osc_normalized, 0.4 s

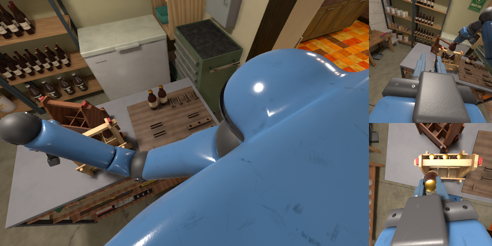R 588 92 372, 47 3 -88, -2 -100 -5, 29. L 271 403 445, 96 -24 -13, -24 -97 5, 26. Base. Camera 79 -50 878, 37 -39 -84, -72 -69 0

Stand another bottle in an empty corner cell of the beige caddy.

[0.141, 0.070, -0.412, -0.051, 0.060, -0.237, 1.00, 0.000, 0.000, 0.000, 0.000, 0.000, 0.000, 0.44, 0.000, 0.000, 0.000]
